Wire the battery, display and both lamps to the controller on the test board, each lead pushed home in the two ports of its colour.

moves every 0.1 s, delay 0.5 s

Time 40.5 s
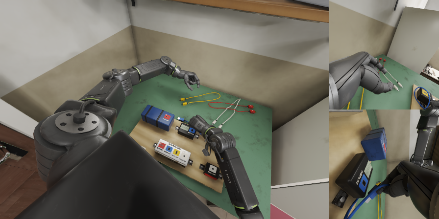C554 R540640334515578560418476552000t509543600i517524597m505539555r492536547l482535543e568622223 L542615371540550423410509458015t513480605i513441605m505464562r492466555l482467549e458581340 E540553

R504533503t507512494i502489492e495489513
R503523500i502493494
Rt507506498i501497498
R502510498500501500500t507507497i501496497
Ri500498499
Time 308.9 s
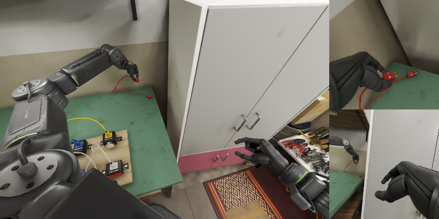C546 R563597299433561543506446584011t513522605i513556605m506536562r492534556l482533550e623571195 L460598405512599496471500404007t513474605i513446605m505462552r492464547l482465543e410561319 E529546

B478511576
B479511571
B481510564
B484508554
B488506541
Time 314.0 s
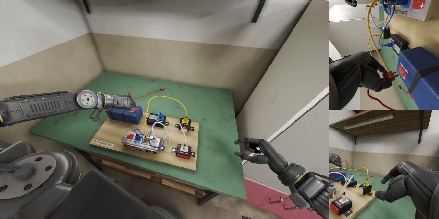C546 R563597299433561543506446584011t513522605i513556605m506536562r492534556l482533550e624572196 L461605361517560578402500521007t513474605i513446605m505462552r492464547l482465543e385551282 E529546

hold
hold
hold
hold
hold
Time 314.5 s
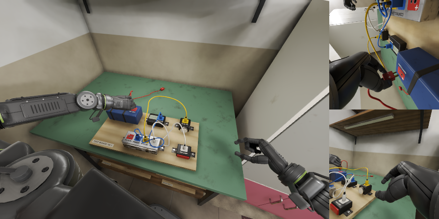C546 R563597299433561543506446584011t513522605i513556605m506536562r492534556l482533550e624572196 L460606361518559578403499523007t513474605i513446605m505462552r492464547l482465543e384552281 E529546

hold
hold
hold
hold
hold
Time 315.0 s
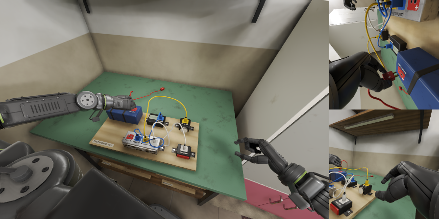C546 R563597299433561543506446584011t513522605i513556605m506536562r492534556l482533550e624572196 L461606361518559578403499523007t513474605i513446605m505462552r492464547l482465543e384552281 E529546

hold
hold
L500501500503501500500
L501503501506502500500
L501506501506502500500
L501507500504502500500
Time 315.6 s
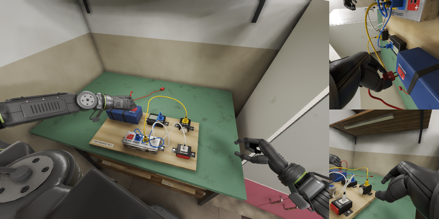C546 R563597299433561543506446584011t513522605i513556605m506536562r492534556l482533550e624572196 L461606361518559578403499523007t513474605i513446605m505462552r492464547l482465543e384552281 E529546

L500508499
L500507499
L500505499
hold
hold
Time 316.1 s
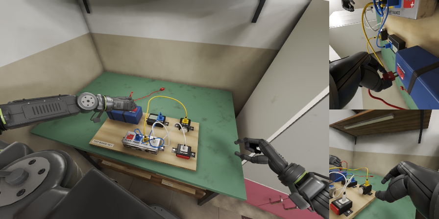C546 R563597299433561543506446584011t513522605i513556605m506536562r492534556l482533550e624572196 L461607361519556581403498524007t513474605i513446605m505462552r492464547l482465543e384554281 E529546

hold
Lt501490497i501510497
Lt502488497i502512497
L499501499500500499500t502484495i503516495m500500501
L498502500499500496500t503476490i504524490
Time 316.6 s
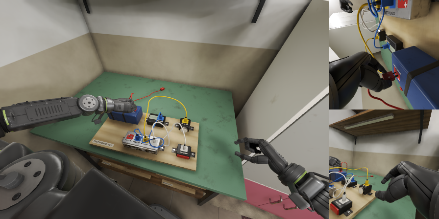C546 R563597299433561543506446584011t513522605i513556605m506536562r492534556l482533550e624572196 L461609361520555581403498525007t512474604i513446605m505462552r492464547l482465543e384556281 E529546

L497503500499500493500t504471486i505529486
L497505500498500491500t505471485i505531484
L496506501498500490500
L497507501498500491500t506472486
L498507501498500492500i506530485
L499507501498500494500
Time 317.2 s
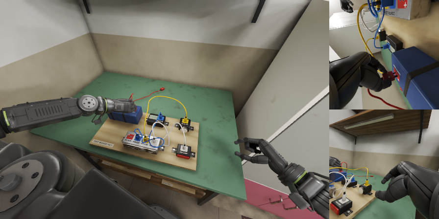C546 R563598299433561543506446584011t513522605i513556605m506536562r492534556l482533550e624572196 L461610362521555581403500525006t512472604i515445606m505462553r492464547l482465543e384557281 E529546

L499508500498500495500
L499509501
L499509501
L499509501t510473487
hold
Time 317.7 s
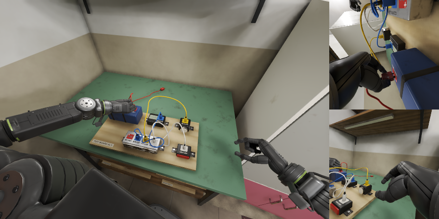C546 R563597299433561543506446584011t513522605i513556605m506536562r492534556l482533550e624572196 L460611362527554580404512525005t510471603i513445605m505462553r492464547l482465543e384565278 E529546

Lt511473488
L499505501
Lt512473487
hold
hold
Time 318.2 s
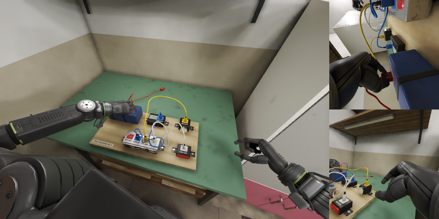C546 R563597299433561543506446584011t513522605i513556605m506536562r492534556l482533550e624572196 L460613362529554579404515525004t508470603i512445605m505462553r492464547l482465543e384569278 E529546

L499504501500500503500t507486495i503517494
L500502501501500506500t499500500i500501500
L500501500502500510500t500501500i500499500
L502499500503500511500t500502500i500499500
L502497498503500511500t501502500i501499500
L502496495503500510500t500503500i500499500
L499493489t502509501i500495500m500501503r500500502l500500502
L497488484500500503500t503508501i500496500m500501506r500501503l500501503
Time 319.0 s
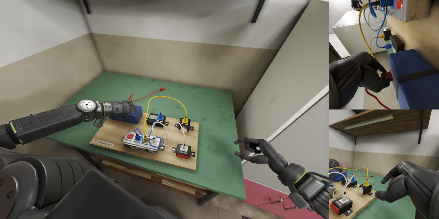C546 R563597299433561543506446584011t513522605i513556605m506536562r492534556l482533550e624572196 L460613362528554579404513525005t508471603i512444606m505462553r492464547l482465543e384568278 E529546

L498476481494500498500i500499500m500501506r500502506l500502505
L502465480487499495500t502503500m500501506
L506457484481497493500t502501500r500500503l500500503
L511455490478495493500m500500502r500500502l501500501
L515459499477492493500m500500501r500500502l501500501e503482510
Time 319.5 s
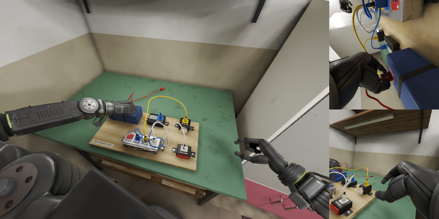C546 R563597299433561543506446584011t513522605i513556605m506536562r492534556l482533550e624572196 L460612361521555581403499525012t508476603i512440606m505462554r492464547l482465543e384559280 E529546

L518464507477489493500l500500501
L520471514478486492500l500500501
L520476520479484492500l500500501
L519482524480483491500
L517487526481482491500
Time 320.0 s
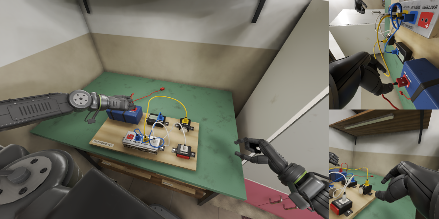C546 R563597299433561543506446584011t513522605i513556605m506536562r492534556l482533550e624572196 L461601354522566572403508522018t512482604i512439606m505464562r492466554l482467548e383551276 E529546

L515492528482481491500
L513496529483480492500
L512499530484479492500
L511501531484479492500
L511502531485478492500
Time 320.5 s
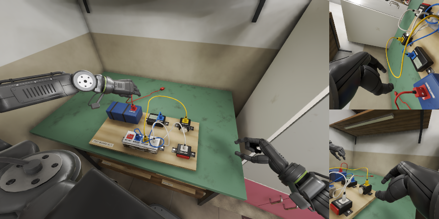C546 R563597299433561543506446584011t513522605i513556605m506536562r492534556l482533550e624572196 L468589359519583553402521501018t513482604i512439606m505464562r492466555l482467550e386547285 E529546

L511502532485478491500
L512503532486478491500
L512503532487478491500
L513503531487478490500
L513503531488478490500
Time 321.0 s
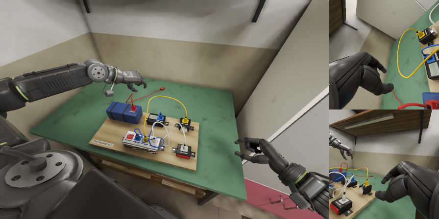C546 R563597299433561543506446584011t513522605i513556605m506536562r492534556l482533550e624572195 L473588370516592537409528470018t513482604i512439606m505464562r492466555l482467550e391551297 E529546

L514503531489477489500
L515503530489477489500
L515503530490477489500
L515503530490477488500
L515504530491477488500
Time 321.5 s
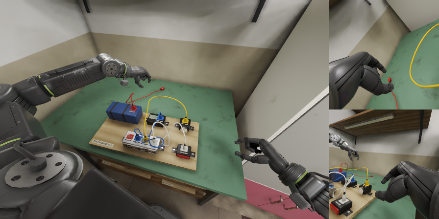C546 R563597299433561543506446584011t513522605i513556605m506536562r492534556l482533550e624572195 L478590382519595523426529440018t513482604i512439606m505464562r492466555l482467550e398558307 E529546

L515505530492477488500
L514508530492477488500e526509518
L513510530493477488500
L511512529493477488500
L510514529493476488500
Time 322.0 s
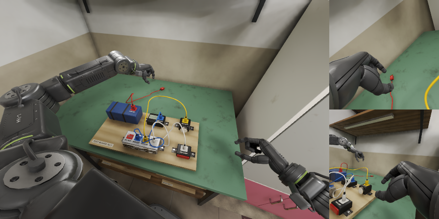C546 R563597299433561543506446584011t513522605i513556605m506536562r492534556l482533550e624572195 L484591394528595515452527417018t513482604i512439606m505464562r492466555l482467550e407563316 E529546

L509517529493476488500
L508519529494476489500
L507522528495476489500
L507523527495476489500
L506524525496475489500
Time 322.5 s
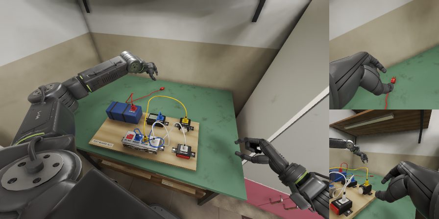C546 R563597299433561543506446584011t513522605i513556605m506536562r492534556l482533550e624571195 L489594406539591514484522404018t513482604i512439606m505464562r492466555l482467550e417567323 E529546

L505524524497475489500
L504525523498475489500
L504525521499475488500
L504525518500475488500
L504525515501476489500
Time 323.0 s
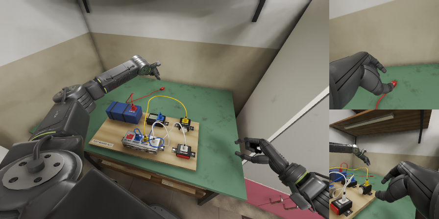C546 R563597299433561543506446584011t513522605i513556605m506536562r492534556l482533550e624571195 L493601418548586520518513402018t513482604i512439606m505464562r492466555l482467550e428572327 E529546

L503531512502482492500
L502537509502488495500
L501540505
L500535502
L500524500
